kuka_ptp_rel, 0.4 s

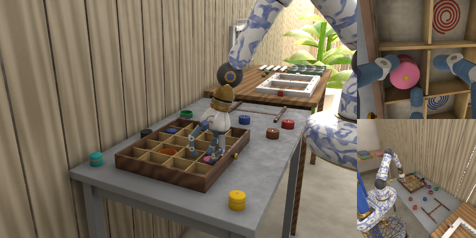R joints -22 38 -5 115 13 13 50, 522 143 58, 25 7 -97, 70 -70 13, 48, tips 0 -32 147, 28 16 146, -28 17 147. Torso joints 569. Base. Camera 402 977 458, 22 -92 -32, -97 -23 -2

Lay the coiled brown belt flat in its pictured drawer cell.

PTP_REL {A1 12.40, A2 -8.73, A3 6.09, A4 10.23, A5 -1.47, A6 -1.61, A7 -10.42}
GRIP(75.6)
SET_thumb({thumb_x 0.0, thumb_y -13.3, thumb_z 0.1})
SET_index({index_x 12.6, index_y 7.0, index_z 0.6})
SET_middle({middle_x -12.3, middle_y 6.3, middle_z 0.0})
